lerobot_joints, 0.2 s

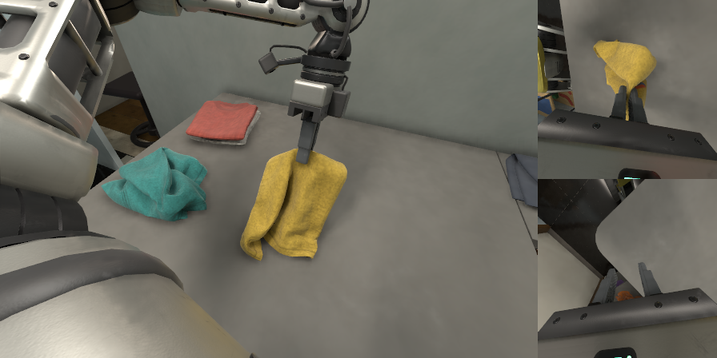R joints 102 66 -78 136 -70 102 -93, 288 -222 953, 0 1 -100, 25 97 1, 38. L joints 119 40 -115 100 -54 89 149, 390 173 930, -29 -5 -96, 95 11 -29, 6. Torso joints 306. Base. Head 36 46. Camera 106 47 1180, 57 41 -72, 58 -81 0
{"right_j1.pos": 102.1, "right_j2.pos": 65.6, "right_j3.pos": -77.7, "right_j4.pos": 135.5, "right_j5.pos": -69.6, "right_j6.pos": 101.9, "right_j7.pos": -93.1, "right_grip.pos": 35, "left_j1.pos": 118.8, "left_j2.pos": 40.2, "left_j3.pos": -115.3, "left_j4.pos": 99.8, "left_j5.pos": -54.3, "left_j6.pos": 89.1, "left_j7.pos": 148.6, "left_grip.pos": 6, "t1.pos": 305.6, "forward.pos": 0.0, "left.pos": 0.0, "turn_left.pos": 0.0, "pan.pos": 35.5, "tilt.pos": 45.7}

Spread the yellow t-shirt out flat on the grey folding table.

{"right_j1.pos": 101.9, "right_j2.pos": 65.6, "right_j3.pos": -77.8, "right_j4.pos": 135.6, "right_j5.pos": -69.7, "right_j6.pos": 101.8, "right_j7.pos": -93.1, "right_grip.pos": 35, "left_j1.pos": 115.5, "left_j2.pos": 37.2, "left_j3.pos": -116.6, "left_j4.pos": 93.5, "left_j5.pos": -53.6, "left_j6.pos": 88.9, "left_j7.pos": 144.9, "left_grip.pos": 7, "t1.pos": 306.5, "forward.pos": 0.0, "left.pos": 0.0, "turn_left.pos": 0.0, "pan.pos": 35.5, "tilt.pos": 45.7}
